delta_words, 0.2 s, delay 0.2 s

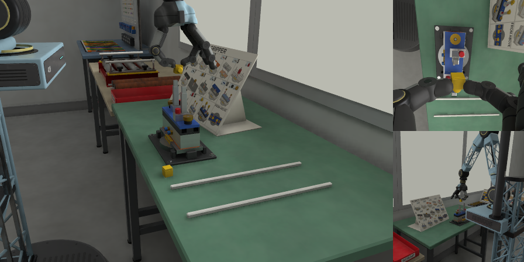R -51 172 964, 6 100 2, 93 -7 35, 14, tips 0 -20 158, 30 104 172, 0 17 160, -30 96 176. Base. Camera 423, 0 36 93, 100 -1 0

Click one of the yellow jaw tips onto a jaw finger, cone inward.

R left 9 down 13 away 15 tipaway 1 close 14t500509495i500501500m500484491r500499501 B500500500
